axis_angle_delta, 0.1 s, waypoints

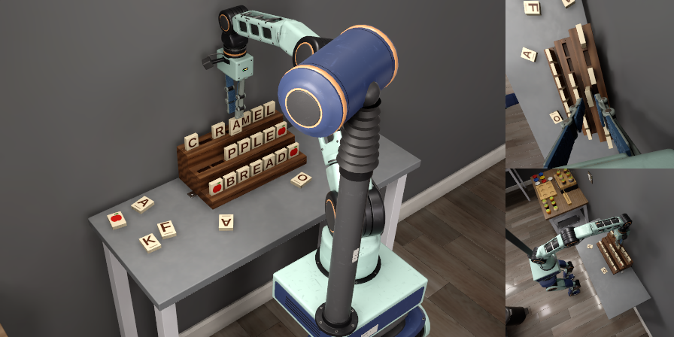R 642 -117 206, 0 1 -100, 100 2 0, 26. Base. Camera -667 789 1245, 63 -47 -62, -59 -80 0

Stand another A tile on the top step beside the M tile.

position: 0.0 0.0 -0.8; rotation: -0.60 0.01 -0.80 0.3
base: 0.0 0.0 0.0
